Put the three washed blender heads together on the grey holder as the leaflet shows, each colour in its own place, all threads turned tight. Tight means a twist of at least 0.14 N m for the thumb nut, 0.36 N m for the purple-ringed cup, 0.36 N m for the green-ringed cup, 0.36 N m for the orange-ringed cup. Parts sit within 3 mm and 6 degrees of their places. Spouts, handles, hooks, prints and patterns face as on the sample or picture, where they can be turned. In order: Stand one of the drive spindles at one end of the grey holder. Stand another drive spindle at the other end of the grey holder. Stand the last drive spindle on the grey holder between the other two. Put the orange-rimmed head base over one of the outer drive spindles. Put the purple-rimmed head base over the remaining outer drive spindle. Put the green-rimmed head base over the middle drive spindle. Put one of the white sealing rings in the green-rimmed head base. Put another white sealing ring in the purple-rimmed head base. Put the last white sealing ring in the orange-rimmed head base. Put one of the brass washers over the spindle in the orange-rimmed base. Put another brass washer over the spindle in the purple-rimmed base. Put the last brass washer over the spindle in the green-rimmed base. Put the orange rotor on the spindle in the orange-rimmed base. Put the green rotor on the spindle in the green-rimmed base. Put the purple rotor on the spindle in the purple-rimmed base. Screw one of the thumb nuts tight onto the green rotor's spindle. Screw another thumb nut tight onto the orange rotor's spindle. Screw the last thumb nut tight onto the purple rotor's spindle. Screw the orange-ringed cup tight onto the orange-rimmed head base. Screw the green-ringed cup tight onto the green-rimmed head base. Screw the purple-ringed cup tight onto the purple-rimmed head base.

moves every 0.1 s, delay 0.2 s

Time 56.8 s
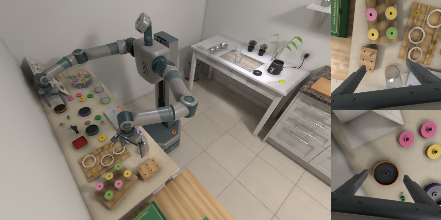C546 R282752502500600500599500514114e328678574 L455719381500600500414500551128e532663417

R501520501
R501514501
R501507502500500500460
R501502502500500500460
R501500502500500500460
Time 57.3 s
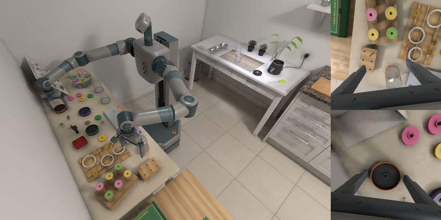C546 R282759501500600500599500514096e329682573 L455719381500600500414500551128e532663417

R501500502500500500490
R501500502500500500490
R501500502500500500490
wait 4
R501491501
R503482501500499500500
R515472499500495500500
R530467498500491500500
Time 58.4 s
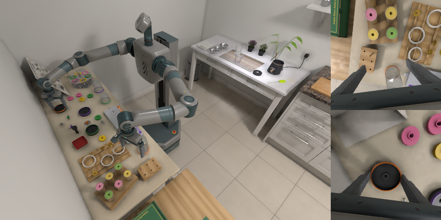C546 R283757501500600500599500514092e329681574 L455719381500600500414500551128e532663417

R551469496500485500500
R567474494500480499500
R577479493500476499500e495487514
R582481492500475499500
R584483492500474499500
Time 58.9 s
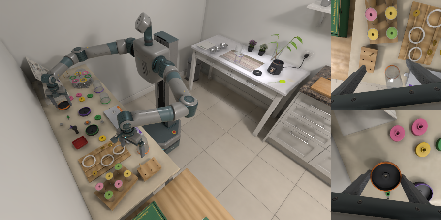C546 R302746499499600500594501534092e325675582 L455719381500600500414500551128e532663417

R586483492500474499500
R586485493500474498500
R586486492500474498500
R586489492501474499500
R586491491501474499500
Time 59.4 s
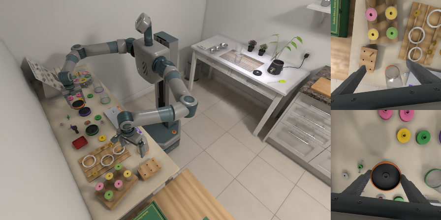C546 R339740495499600500574501567092e326671581 L455719381500600500414500551128e532663417

R586493491500474499500
R586494491500474499500
R586496492500474499500
R584499493500474499500
R577503493500476499500
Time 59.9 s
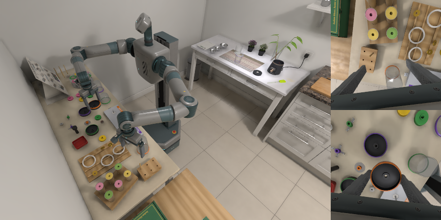C546 R369738491499600500549500587092e331670568 L455719381500600500414500551128e531663417

R568506494500479499500
R551508496500484499500e519503469
R536509498500489500500e514504478 Le496497499
R520506500
hold
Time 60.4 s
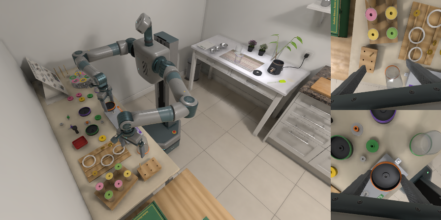C546 R396741489500600500522500598092e339671553 L455719381500600500414500551128e531663417

R503501501
hold
hold
hold
hold
hold
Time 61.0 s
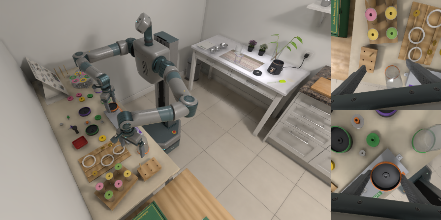C546 R397741489500600500521500598092e340671552 L455719381500600500414500551128e532662417

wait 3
R499504502
R499509502
R500512502
R500512502
R500513502
R500514502
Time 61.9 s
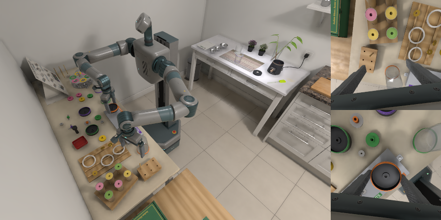C546 R397745489500600500521500598092e340673552 L455719381500600500414500551128e532662417

R500516501
R500516501
R500516501
R500515501
R501510502
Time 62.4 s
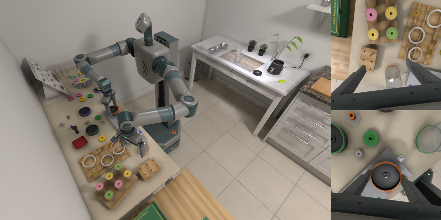C546 R397751489500600500521500598092e340678552 L455719381500600500414500551128e532662417

R500505502
hold
hold
hold
R500500501500500500516 L493499508
R500498501 L485501516
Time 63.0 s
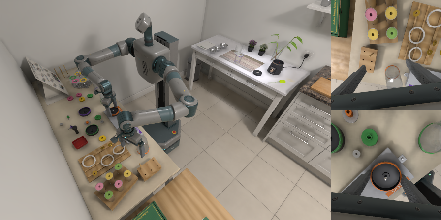C546 R397754489500600500521500598092e340679552 L455719381500600500414500551128e532662417

R500490501 L471503530
R499480503 L459505541
R491466509 L448506553
R480456518 L440507560
R465451531 L436508565e447494494
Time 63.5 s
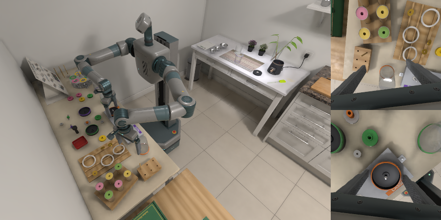C546 R396751489500600500521500598108e339676553 L445720390500600499414500551128e524662416

R453452542 L435509566501500500500
R444457550 L434509567
R439462554 L435509567
R436468555 L434510566e428498505
R435473557e479487579 L435511566500500500486e426499509
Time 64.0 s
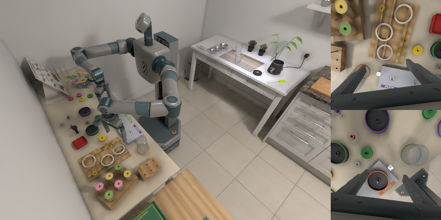C546 R378731505500600499521501598108e328666574 L417725417500600499414501551128e501660414

R435476558e484490580 L435512566e425500513
R434477558e489492579 L435514566e422503518
R434479559e494496577 L435516565e423507522
R433480559e498498574 L435518565e424509527
R433482559e502500571 L436519564e425509532
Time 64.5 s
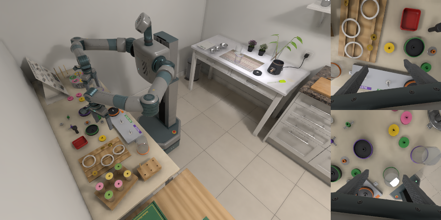C546 R354722524500600499521500598108e322662606 L393729440501600499414501550114e471660419

R433484559e505502566 L436520564
R433485559e508501561 L436521564
R433485559 L436521564
R433486558 L437521564
R435487557 L438521563
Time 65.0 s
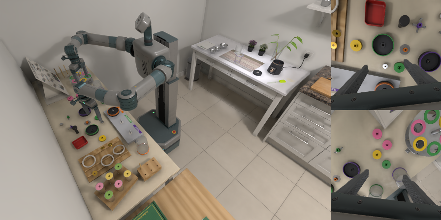C546 R323715550501600499521500598108e323662634 L364738468501600499414501550114e441664434

R439489553 L442519559500500502500
R446491548 L448517552
R458494538 L459513540
R471496527 L471509529
R483497515 L484505516
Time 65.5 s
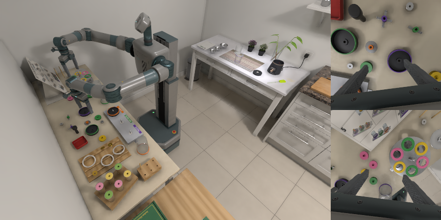C546 R301712569501600499521500598108e327663649 L342746489501600500414501550114e418670456

hold
hold
L500499501
hold
hold
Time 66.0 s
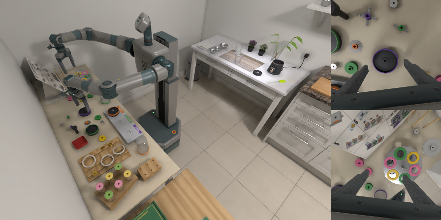C546 R294711574500600500521500598108e328664650 L336748494500600500414500550114e415672462

hold
R502499500
R503499499 L503499498
R504499498 L503499497
hold
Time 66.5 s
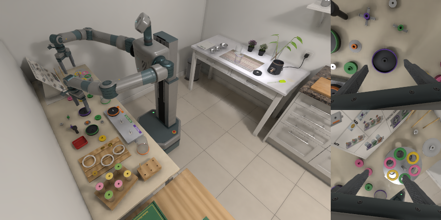C546 R294711574500600500521500598108e328664650 L336748495500600500414500551114e414672462

hold
hold
hold
L502506499
L502514498
L502521497
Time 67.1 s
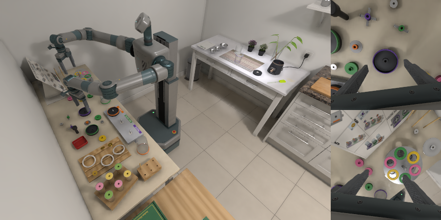C546 R295711574500600500521500598108e328664650 L336748494500600500414500551114e415672461

L502523498
L502523499
L502520500
L502513500
L501507500500500500460
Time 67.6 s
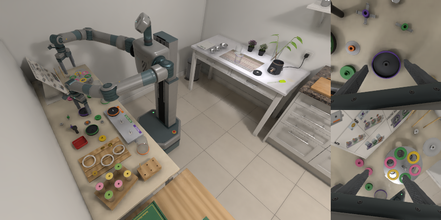C546 R295711574500600500521500598108e328664650 L336757493500600500414500551114e415677461

L501502499500500500460
L501500500500500500460
L502499500500500500460
L502499500500500500490
L502499500500500500490
L501499500500500500490
hold
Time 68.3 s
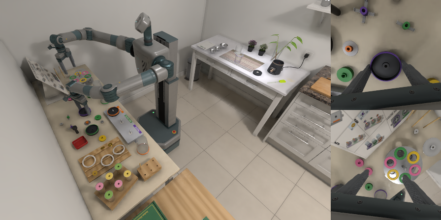C546 R295711574500600500521500598108e328664650 L336759493500600500414500551092e415678461

hold
hold
L502499500
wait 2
L502491499
L504482498
L514471493
L528467486
L547468475
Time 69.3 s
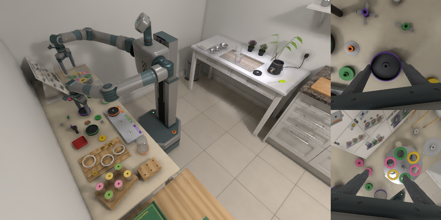C546 R295711574500600500521500598108e328664650 L338754492500600499414500551092e416676460

L562472467
L571477462
L575479461e559483446
L576480461501500499500e564484449
L576480460
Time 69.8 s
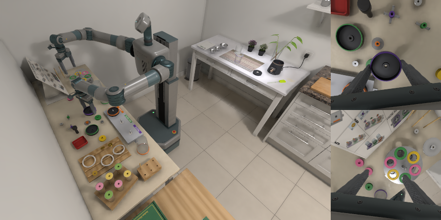C546 R295711574500600500521500598108e328664650 L359744480499600499414500551092e434668439

L577481460
L577482459
L577486459
L578490459e577497471
L578496459e581500475
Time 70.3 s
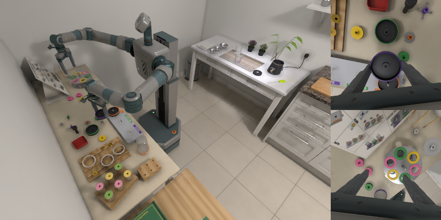C546 R295711574500600500521500598108e328664650 L392737463499600500414499551092e463663422

L578501459e584501480
L578506460
L576508460
L570508463
L562508468
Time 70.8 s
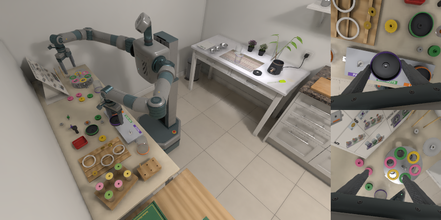C546 R295711574500600500521500598108e328664650 L419738448499600500414499551092e498664414

L548508476
L533508484
L519506491
hold
hold
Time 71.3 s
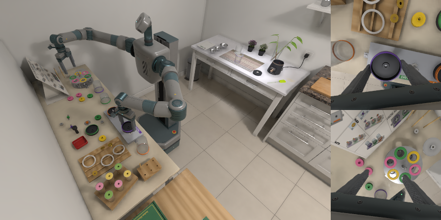C546 R295711574500600500521500598108e328664650 L438741439500600500414500551092e519668414

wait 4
L500499501
hold
hold
L500505501
L500510501
L500513501
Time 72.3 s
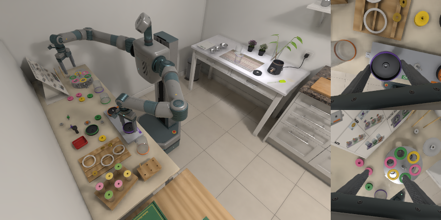C546 R295711574500600500521500598108e328664650 L438742439500600500414500551092e520668415

L500512500
L500513500e497503499
L501514500e495503500
L501515501
L501517501
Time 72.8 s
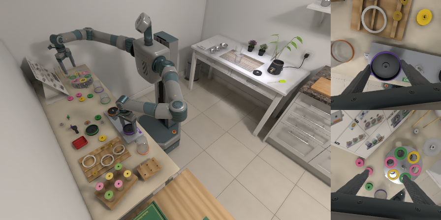C546 R295711574500600500521500598108e328663650 L438747438500600500414500551092e519670414

L501516501
L501515500
L501510500
hold
hold
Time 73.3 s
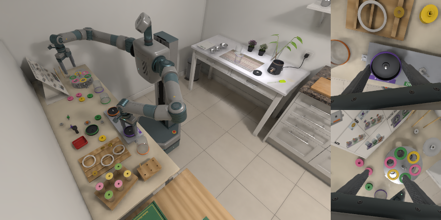C546 R295711574500600500521500598108e328664650 L438753438500600500414500551092e518672414

L501500501
hold
hold
L501500501500500500516
hold
hold
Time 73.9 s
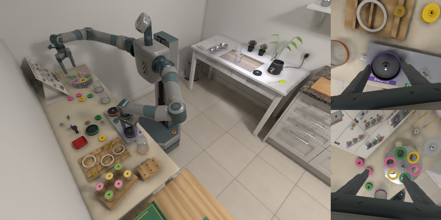C546 R295711574500600500521500598108e328664650 L438754439500600500414500551107e518673414

hold
L501494500
L500486500
L495474501500500500506
L485461503500499500500
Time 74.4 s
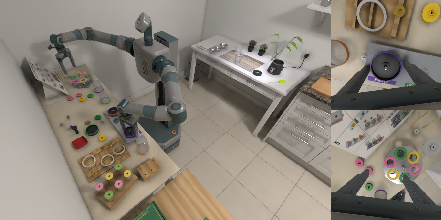C546 R295711574500600500521500598108e328664650 L438752439500600500414500551111e518672414

L468458505
L447463507500498500500e445479498
L430475509500497500500
L420488511500496500500
L416498512
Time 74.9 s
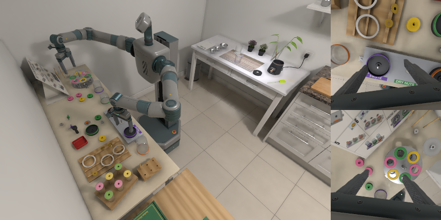C546 R295711574500600500521500598108e328664650 L423739440500600500413500549114e504665414

L416507512500497501500
L416513512500497501500
L416517512500496501500e418510525
L420519511e422510529
Re500497499 L427518510499497502500
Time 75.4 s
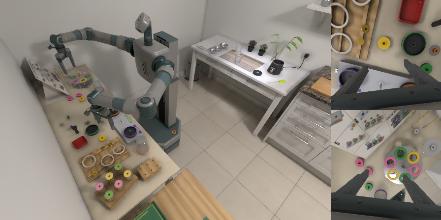C546 R295711574500600500521500598108e328664650 L390742444501600501411501545114e470666419

L441515508499497502500
L456511506
L472508503
hold
hold
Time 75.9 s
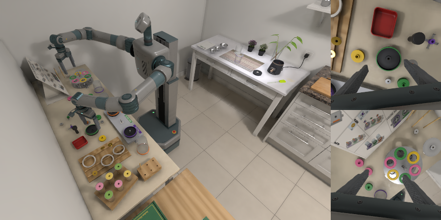C546 R295711574500600500521500598108e328663650 L365748448501600500409500541114e449669429

L499500500
hold
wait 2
L503507499
L504514497
L504521497
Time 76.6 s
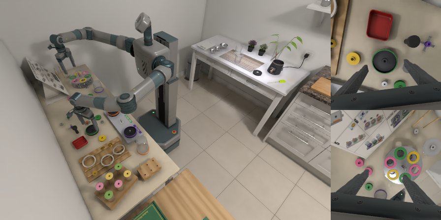C546 R295711574500600500521500598108e328663650 L364748448500600500409500541114e448670430

L503523497
L502523499
L501520500
L501514500
L501507499500500500460
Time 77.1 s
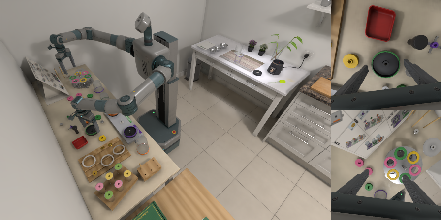C546 R295711574500600500521500598108e328663650 L365756447500600500409500541114e448675429

L501502499500500500460
L502500500500500500460
L502499500500500500490
L502499500500500500490
L501499500500500500490
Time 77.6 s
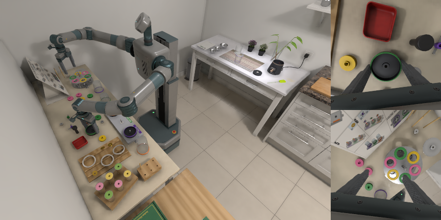C546 R295711574500600500521500598108e328663650 L365759447500600500409500541092e447676430

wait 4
L502492500
L504483501
L512471504
L524464507
L542462513
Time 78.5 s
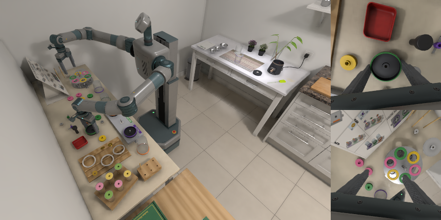C546 R295711574500600500521500598108e328663650 L365757447500600500409500541092e448674429

L558464517
L569467521
L574471523
L576478524e551487482
L576486524e551491484
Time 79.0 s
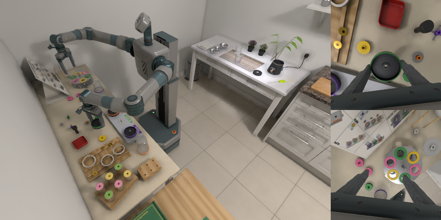C546 R295711574500600500521500598108e328663650 L387742454499600499409499541092e465666421

L571496522e546497487
L563504519e540501490
L548508514
L534509510
L520507506
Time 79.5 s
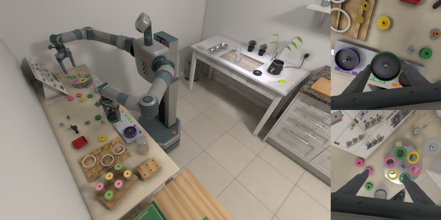C546 R295711574500600500521500598108e328663650 L413740462499600500409500541092e484664416

hold
hold
hold
hold
L501504501
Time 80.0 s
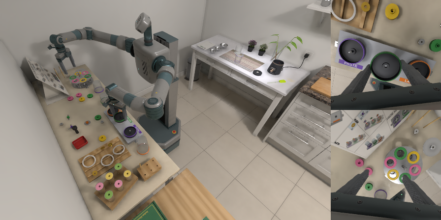C546 R295711574500600500521500598108e328663650 L417742463500600500409500541092e487665415

L501509501
L501512501
L501512500
L501513500
L501514500
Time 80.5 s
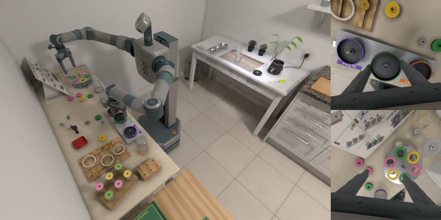C546 R295711574500600500521500598108e328663650 L417745463500600500409500541092e486667415

L501516500
L502516500
L502516500
L501515500
hold
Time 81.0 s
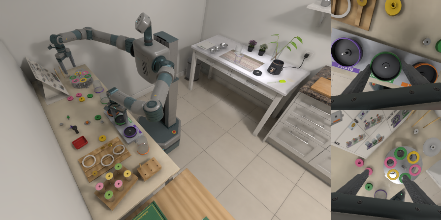C546 R295711574500600500521500598108e328663650 L417751463500600500409500541092e486671415

L501506501
hold
hold
hold
L501500500500500500516
hold
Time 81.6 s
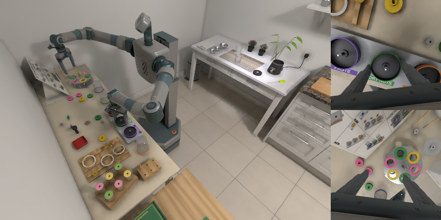C546 R295711574500600500521500598108e328663650 L417754464500600500409500541092e486673415

hold
hold
L502497500
L502489500
L501478499e501484500
L500462493500497500500
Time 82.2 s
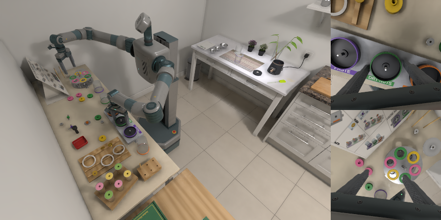C546 R295711574500600500521500598108e328663650 L417754464500600500409500541108e486672415

L498451483500493500460
L495457460500483500460
L492470436500474500460
L491486419500467500463
L490495410500464500500
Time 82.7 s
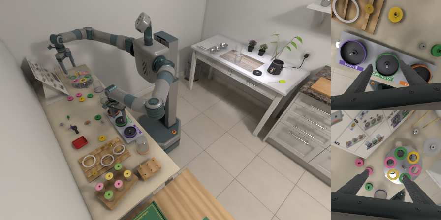C546 R295711574500600500521500598108e328663650 L416740456500600500405500531068e491664414

L490502408499463500500e510502499
L490506407499463500500
L490510408498462500500
L490514409498463501500
L490516414498465501500
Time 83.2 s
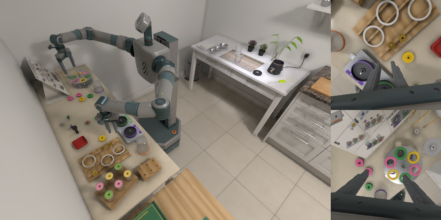C546 R295711574500600500521500598108e328663650 L411739417501600501403501477032e496665414

L491515423498469501500
L493512439498475500500
L495509456498482500500
L498505474
L499503488
